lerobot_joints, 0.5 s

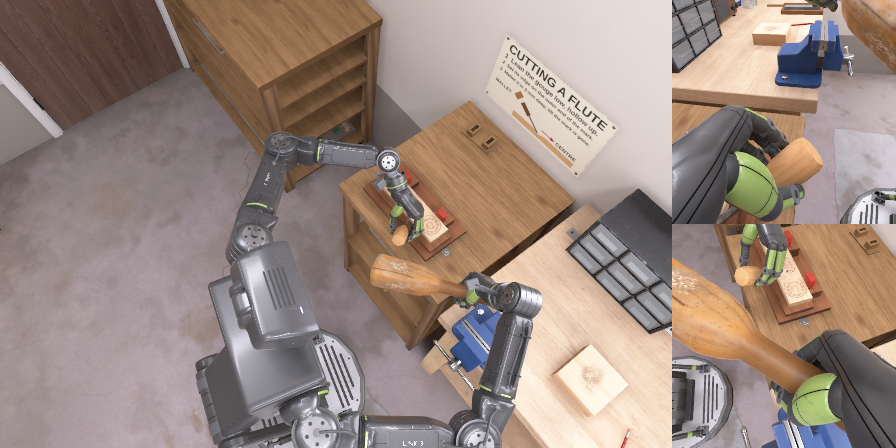R joints 85 26 -69 78 103 -91 2, 478 -63 1086, -48 -8 -88, 45 83 -32, 0, tips 15 50 120, 21 55 125, 5 41 118, -11 43 119, -27 49 109. L joints 66 59 -72 90 124 -62 -22, 455 197 980, -41 -39 -83, -66 75 -3, 32, tips 15 -23 124, 20 -71 125, 4 -69 126, -12 -64 122, -27 -66 109. Torso joints 463. Base. Camera 95 -264 2278, 14 39 -91, 93 -38 -2
{"right_j1.pos": 84.8, "right_j2.pos": 26.4, "right_j3.pos": -68.8, "right_j4.pos": 77.8, "right_j5.pos": 102.8, "right_j6.pos": -90.8, "right_j7.pos": 1.7, "right_grip.pos": 0, "right_thumb_x.pos": 15.3, "right_thumb_y.pos": 49.8, "right_thumb_z.pos": 119.6, "right_index_x.pos": 20.9, "right_index_y.pos": 54.7, "right_index_z.pos": 124.5, "right_middle_x.pos": 4.6, "right_middle_y.pos": 40.8, "right_middle_z.pos": 118.3, "right_ring_x.pos": -10.9, "right_ring_y.pos": 42.6, "right_ring_z.pos": 118.7, "right_little_x.pos": -27.0, "right_little_y.pos": 49.0, "right_little_z.pos": 108.6, "left_j1.pos": 65.6, "left_j2.pos": 59.3, "left_j3.pos": -72.0, "left_j4.pos": 89.6, "left_j5.pos": 123.7, "left_j6.pos": -62.0, "left_j7.pos": -22.3, "left_grip.pos": 33, "left_thumb_x.pos": 14.9, "left_thumb_y.pos": -22.9, "left_thumb_z.pos": 124.1, "left_index_x.pos": 20.5, "left_index_y.pos": -70.7, "left_index_z.pos": 125.4, "left_middle_x.pos": 4.3, "left_middle_y.pos": -69.1, "left_middle_z.pos": 125.7, "left_ring_x.pos": -12.5, "left_ring_y.pos": -64.5, "left_ring_z.pos": 121.7, "left_little_x.pos": -27.3, "left_little_y.pos": -66.1, "left_little_z.pos": 108.9, "t1.pos": 463.3, "forward.pos": 0.0, "left.pos": 0.0, "turn_left.pos": 0.0}

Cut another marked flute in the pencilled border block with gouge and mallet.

{"right_j1.pos": 84.5, "right_j2.pos": 26.3, "right_j3.pos": -68.3, "right_j4.pos": 77.0, "right_j5.pos": 103.8, "right_j6.pos": -91.0, "right_j7.pos": 1.2, "right_grip.pos": 0, "right_thumb_x.pos": 21.3, "right_thumb_y.pos": 79.7, "right_thumb_z.pos": 100.6, "right_index_x.pos": 18.9, "right_index_y.pos": 23.7, "right_index_z.pos": 106.6, "right_middle_x.pos": 5.4, "right_middle_y.pos": 39.6, "right_middle_z.pos": 118.0, "right_ring_x.pos": -11.0, "right_ring_y.pos": 42.8, "right_ring_z.pos": 118.8, "right_little_x.pos": -27.1, "right_little_y.pos": 48.6, "right_little_z.pos": 108.7, "left_j1.pos": 64.4, "left_j2.pos": 59.0, "left_j3.pos": -71.2, "left_j4.pos": 88.1, "left_j5.pos": 125.5, "left_j6.pos": -63.7, "left_j7.pos": -26.0, "left_grip.pos": 18, "left_thumb_x.pos": 16.2, "left_thumb_y.pos": -59.8, "left_thumb_z.pos": 110.2, "left_index_x.pos": 19.5, "left_index_y.pos": -48.0, "left_index_z.pos": 118.1, "left_middle_x.pos": 4.1, "left_middle_y.pos": -59.9, "left_middle_z.pos": 123.2, "left_ring_x.pos": -11.5, "left_ring_y.pos": -58.5, "left_ring_z.pos": 119.7, "left_little_x.pos": -27.2, "left_little_y.pos": -66.1, "left_little_z.pos": 108.9, "t1.pos": 463.5, "forward.pos": 0.1, "left.pos": 0.1, "turn_left.pos": 0.0}
